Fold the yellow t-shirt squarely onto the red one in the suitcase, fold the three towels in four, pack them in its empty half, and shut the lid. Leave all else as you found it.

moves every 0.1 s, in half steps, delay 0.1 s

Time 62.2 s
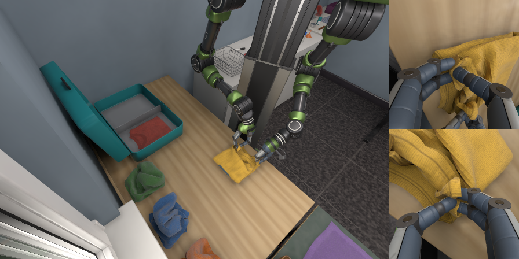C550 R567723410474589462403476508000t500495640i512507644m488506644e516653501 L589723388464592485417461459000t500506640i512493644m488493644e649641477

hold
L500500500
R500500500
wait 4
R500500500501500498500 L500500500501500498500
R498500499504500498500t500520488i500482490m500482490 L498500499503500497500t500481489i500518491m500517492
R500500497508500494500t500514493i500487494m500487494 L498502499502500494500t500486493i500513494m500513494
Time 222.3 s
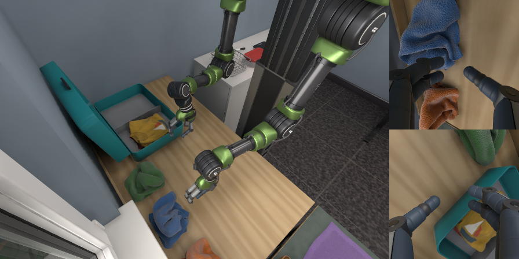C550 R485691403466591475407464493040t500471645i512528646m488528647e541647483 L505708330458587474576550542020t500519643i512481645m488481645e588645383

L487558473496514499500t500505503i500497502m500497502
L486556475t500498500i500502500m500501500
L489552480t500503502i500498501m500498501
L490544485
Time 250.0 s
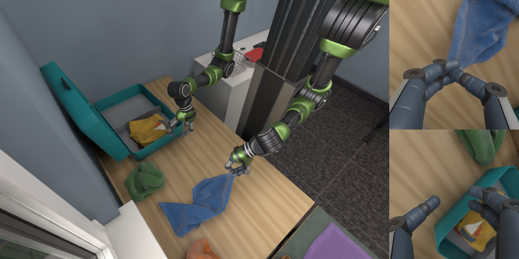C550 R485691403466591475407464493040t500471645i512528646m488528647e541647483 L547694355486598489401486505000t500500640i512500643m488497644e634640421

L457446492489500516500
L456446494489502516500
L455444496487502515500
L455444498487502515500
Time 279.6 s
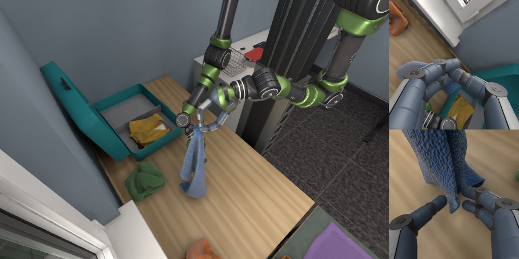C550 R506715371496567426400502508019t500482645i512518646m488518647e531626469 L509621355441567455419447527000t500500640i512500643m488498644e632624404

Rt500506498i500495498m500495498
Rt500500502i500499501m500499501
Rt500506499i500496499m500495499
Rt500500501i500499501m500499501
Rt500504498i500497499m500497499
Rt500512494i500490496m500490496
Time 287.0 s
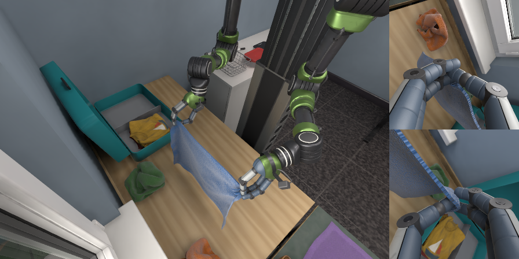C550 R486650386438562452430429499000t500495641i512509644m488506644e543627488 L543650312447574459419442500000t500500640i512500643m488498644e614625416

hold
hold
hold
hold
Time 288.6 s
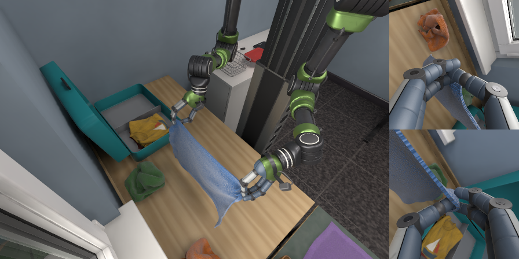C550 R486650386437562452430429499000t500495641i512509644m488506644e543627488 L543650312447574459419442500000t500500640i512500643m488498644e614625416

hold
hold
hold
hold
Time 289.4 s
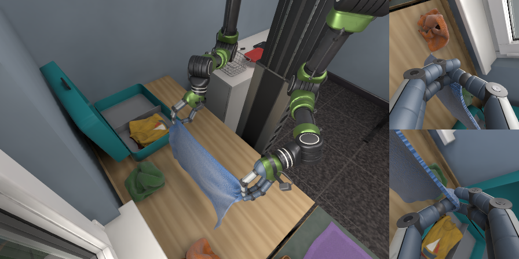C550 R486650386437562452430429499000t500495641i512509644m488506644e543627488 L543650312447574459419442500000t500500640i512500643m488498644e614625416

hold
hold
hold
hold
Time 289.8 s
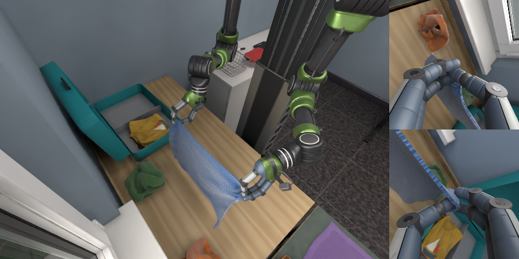C550 R486650386437562452430429499000t500495641i512509644m488506644e543627488 L543650312447574459419442500000t500500640i512500643m488498644e614625416

hold
hold
hold
hold
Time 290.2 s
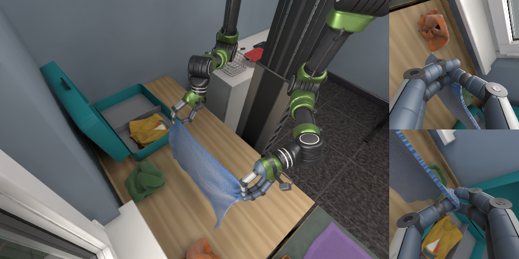C550 R486650386437562452430429499000t500495641i512509644m488506644e543627488 L543650312447574459419442500000t500500640i512500643m488498644e614625416

hold
hold
hold
hold
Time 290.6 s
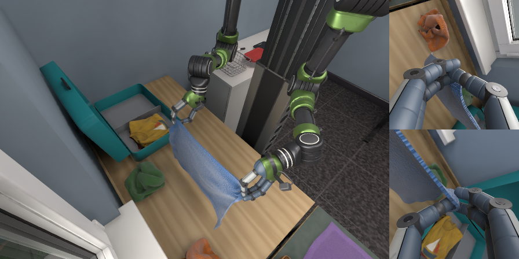C550 R486650386437562452430429499000t500495641i512509644m488506644e543627488 L543650312447574459419442500000t500500640i512500643m488498644e614625416

hold
hold
hold
hold
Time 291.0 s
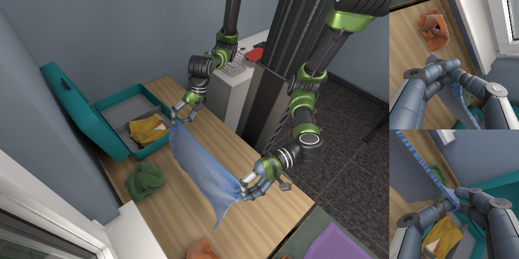C550 R486650386437562452430429499000t500495641i512509644m488506644e543627488 L543650312447574459419442500000t500500640i512500643m488498644e614625416

hold
hold
hold
hold
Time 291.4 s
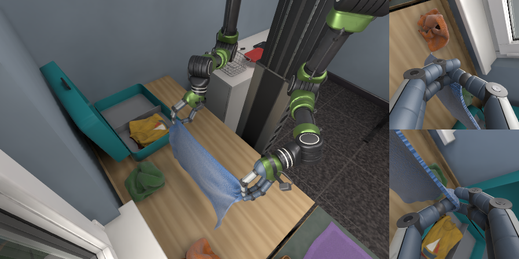C550 R486650386437562452430429499000t500495641i512509644m488506644e543627488 L543650312447574459419442500000t500500640i512500643m488498644e614625416

hold
hold
hold
hold
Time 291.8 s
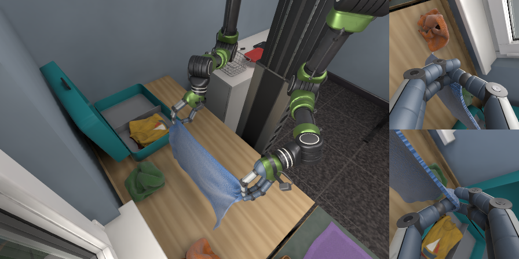C550 R486650386437562452430429499000t500495641i512509644m488506644e543627488 L543650312447574459419442500000t500500640i512500643m488498644e614625416

R501498513 L501502511497498495500
R500498523501502498500 L501504519494496490500
R499500535 L500506531493494481500
R496500543499502496500 L500506537489492474500
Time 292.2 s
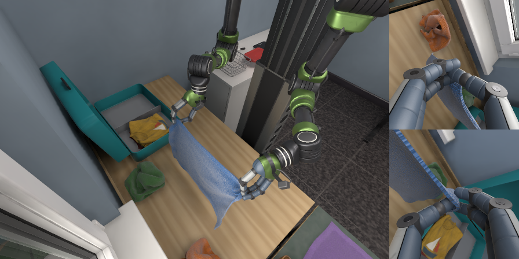C550 R486650388438562453430429499000t500495641i512509644m488506644e544627489 L543651314451576457416446500000t500500640i512500643m488498644e616624418

R495498548499502496500 L499506541488490470500
R496500553499502496500 L500508544486488469500
R498498553499502496500 L502508544486488469500
R504500553499502496500 L506508545486488469500
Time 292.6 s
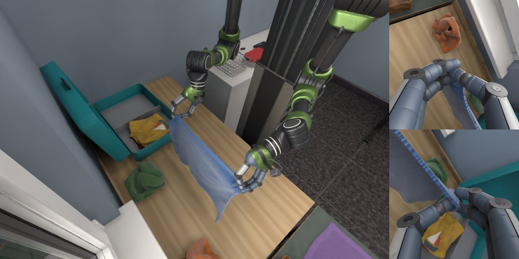C550 R485650396439564453428431500000t500495641i512509644m488506644e547626494 L543652320467580449408460498000t500500640i512500643m488498644e624622421

R511500551501504496500 L515508544489490474500
R519502551502504494500 L524508542489492478500
R526502549502504494500 L532508542493494481500
R532504548502502492500 L538508544495494482500
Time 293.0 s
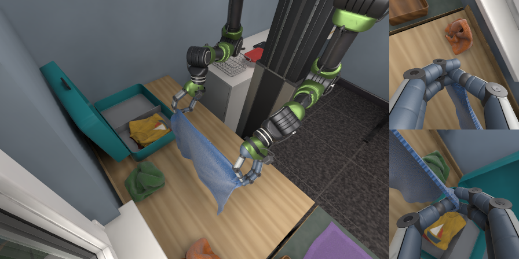C550 R487651403440566454426433501000t500495641i512509644m488506644e551625500 L546654327480580443404473495000t500499639i512500643m488500643e633620422

R537504548502502492500 L540510544496494484500m500517490
R539504546502502492500 L541510545496494484500t500482488
R541504547502502492500 L542512543496496484500
R541504545504502495500 L543510541498496485500
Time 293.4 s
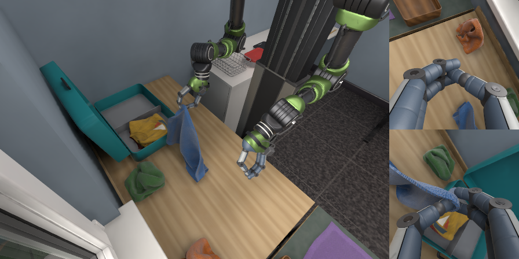C550 R493651411442569456423436501000t500495641i512509644m488506644e556623507 L552655334489580441402481493000t500498639i512500643m488499643e641616424

R544504543504502495500 L543508539497496487500
R544504542504502495500 L543508539499496487500
R545504540502502492500 L545508540501496488500
R545506540 L546508538501496490500t500487492i500512493m500513493
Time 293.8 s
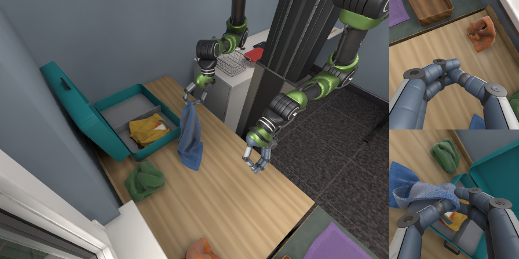C550 R500652418444571458421439501000t500495641i512509644m488506644e559620515 L559657340496580440401488491000t500498639i512500643m488499643e649612425

R544506537502500494500 L544506535501496490500t500492495i500508496m500508496
R540506536504500495500 L542508535501496490500t500498499i500503499m500503499
R537504531504500495500 L537506531501496490500t500503502i500498501m500499501
R530502525 L532506526t500509504i500494503m500494503
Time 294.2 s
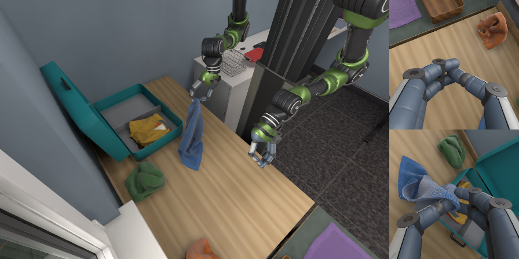C550 R507653424446573459419441501000t500495641i512509644m488506644e561616522 L566658346502581441401494489000t500500640i512498644m488498644e657608424

R520502516 L522504517t500509503i500494502
Lt500508503i500495502
L503502503501500498500
Lt500490496i500508497m500508496
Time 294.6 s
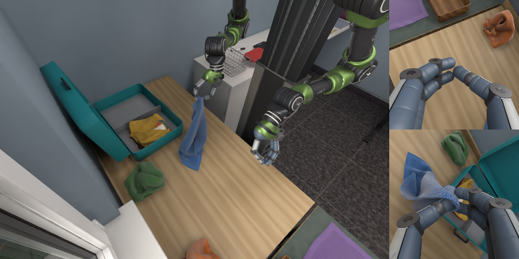C550 R509653426447574459419442500000t500495641i512509644m488506644e561615526 L569658348503581441401495488000t500508643i512492646m488493647e660606423

L498500499t500504502i500501501m500501501
Lt500502502i500502501m500501501
Lt500503503
hold
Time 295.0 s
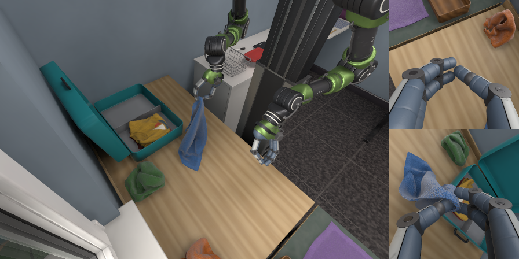C550 R509653426447574459419442500000t500495641i512509644m488506644e561615526 L569658348504581441401496488000t500509644i512495647m488495647e660606423

Lt500498501m500501500
R500502500 Lt500499500i500503499m500503499
L499502498t500487493i500513494m500513494
Lt500475484i500522488m500521488
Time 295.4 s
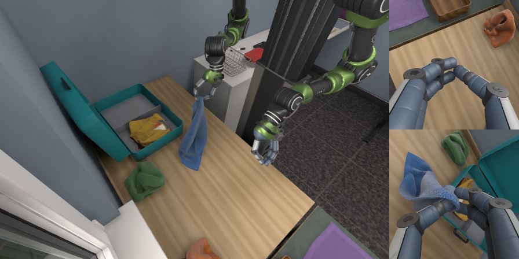C550 R509654426447574459419442500000t500495641i512509644m488506644e561615526 L569658348504581441401496488000t500506644i512497646m488497646e660606423

Lt500471480i500524485m500524485
L500500500t500478486i500518489m500518489
L500500500t500488493i500511494m500511494
Lt500495497i500505497m500506497
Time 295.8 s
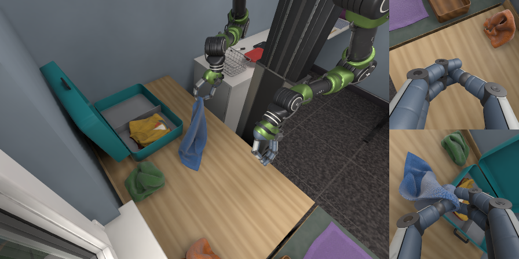C550 R509654426447574459419442500000t500495641i512509644m488506644e561615526 L569659347504581441401496488000t500500641i512502644m488501644e660606423

Lt500501500i500501500m500501500
Lt500506502i500496502m500496502
Lt500506502i500496502
Li500496501m500496501
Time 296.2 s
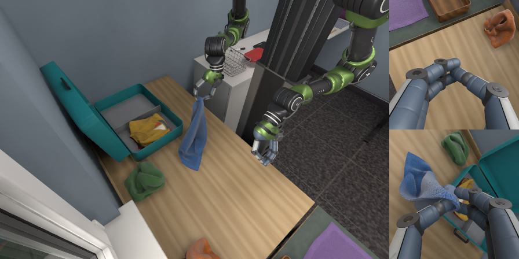C550 R509654426447574459419442500000t500495641i512509644m488506644e561615526 L569659347504581441401496488000t500504642i512499645m488499645e660606423

hold
Lt500505501
hold
Li500497501
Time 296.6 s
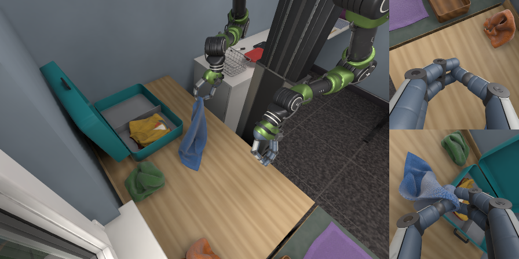C550 R509654426447574459419442500000t500495641i512509644m488506644e561615526 L569659347504581441401496488000t500505642i512498645m488498646e659606423

Li500497501
Lt500496499i500503499m500504499
Lt500483491i500513493m500514493
Lt500505502i500498501m500498501
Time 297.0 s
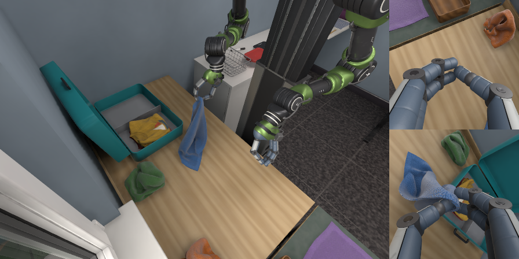C550 R509654426447574459419442500000t500495641i512509644m488506644e561615526 L569659347504581441401496488000t500506642i512498645m488498645e659606423

Lt500505503
hold
Lt500502502
Lt500499501
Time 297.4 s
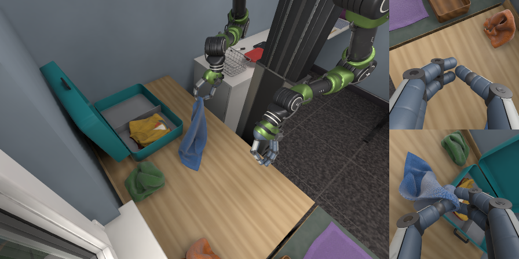C550 R509654426447574459419442500000t500495641i512509644m488506644e561615526 L569659347504581441401496488000t500511645i512495647m488495647e659606423

R497496497 L494500500501502498500t500498500
R489488489497500503500 L483504501503508497500t500497500i500501500m500501500
R481478478495498505500 L470508502506518493500t500502500i500494500m500494500
R475470470492498508500 L458510501509526490500i500495500
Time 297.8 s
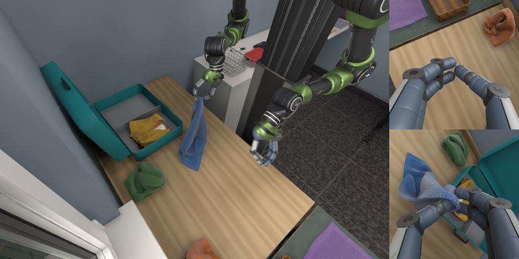C550 R508652424446573458419441501000t500495641i512509644m488506644e561615524 L567659348503581442400498491000t500509645i512494647m488495647e658607423

R468464464490498512500 L450512501512534487500t500504501i500494500m500494500
R466462459488498513500 L442514500513538485500t500503500
R464458457488498513500 L437514503513542485500t500503500i500496500m500497500
R464458457488496513500 L437514503513542485500
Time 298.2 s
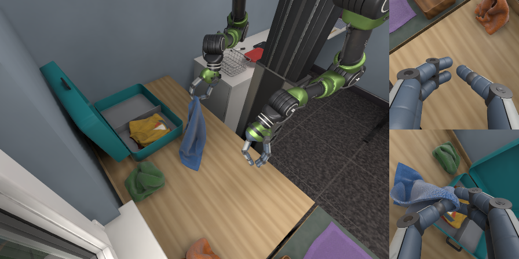C550 R503646418442567453423436504000t500495641i512509644m488506644e559618520 L559662348499585447401506511007t500513645i512489647m488489647e650613421

R464456457488496513500 L437514503514542485500t500503500i500497500m500497500
R464458459488496513500 L439514504515540483500m500497500
R464456459488498513500 L441514504514542485500t500503500i500497500m500496500
R465456461488498513500 L444514507511544489500
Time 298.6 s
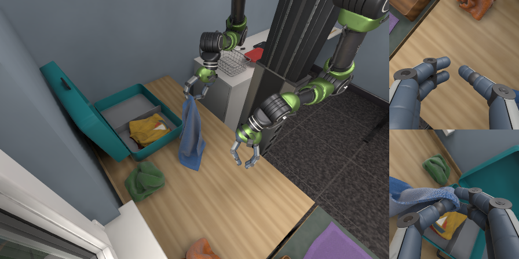C550 R497640411439559448428431506000t500495641i512509644m488506644e557621514 L549664349495588454407513533013t500516645i512486647m488485647e639619416

R467454462486496513500 L452516509510546494500t500504500i500496500m500496500
R468454464487496511500 L457516511508548502500t500503500
R470452467487496511500 L463518513507548506500t500504500i500496500m500497500
R471452469487496511500 L465516513506550508500
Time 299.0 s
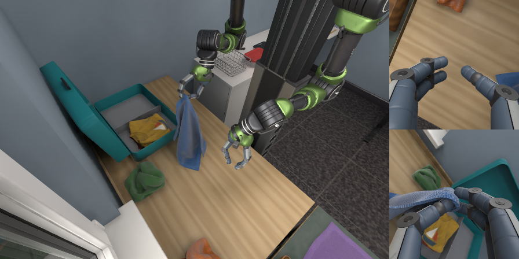C550 R491632405436552443432427510000t500495641i512509645m488506644e555623508 L541667350485591460418512557020t500519645i512482647m488482647e632622414

R473452470487496511500 L467518516506550508500t500503500i500497500m500497500
R473452470487496511500 L467518516507550510500
R471452469489496511500 L467518514507550510500t500503500i500497500m500496500
R471452469489496511500 L469518514507550510500
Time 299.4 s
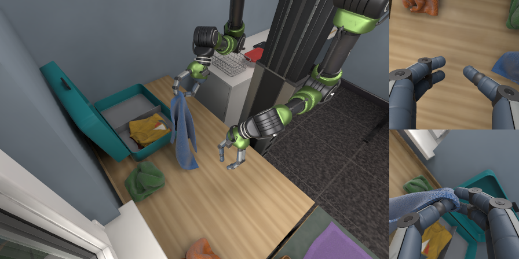C550 R487625400435544438436424514000t500495641i512509645m488506644e553624503 L535670353471591469436506577026t500522645i512479647m488479647e628623412

R473454470489494509500 L469516514506550510500t500504500i500496500m500496500
R475454472487494509500 L468518516506550510500
R476458475487496509500 L471516515505548512500t500503500i500497500m500497500
R479460478489498509500 L476518518505544518500
